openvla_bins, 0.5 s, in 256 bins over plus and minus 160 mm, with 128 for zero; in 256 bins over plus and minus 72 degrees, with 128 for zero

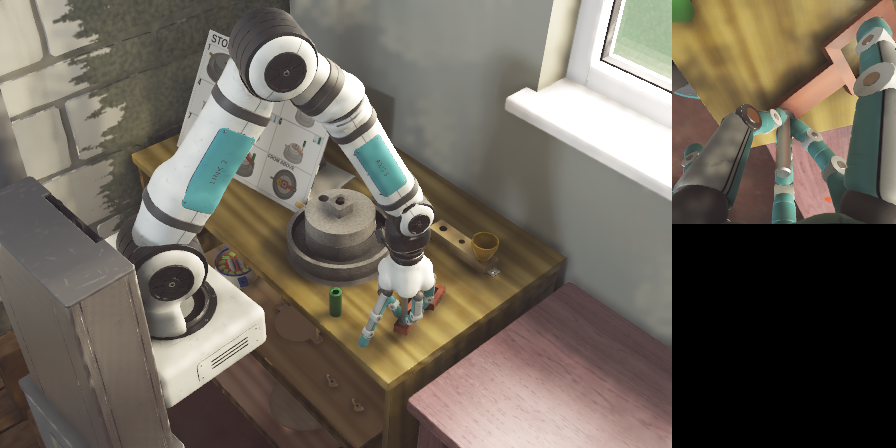R 128 167 1552, 3 75 66, 87 31 -39, 6, tips 0 -10 146, 96 -31 142, 7 9 146, -6 9 146, -100 -32 140. Base. Camera 1199, 0 -76 -66

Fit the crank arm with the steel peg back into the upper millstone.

128 127 127 128 128 128 29 128 133 122 125 129 130 126 124 123 130 124 123 128 128 128 128 128 128
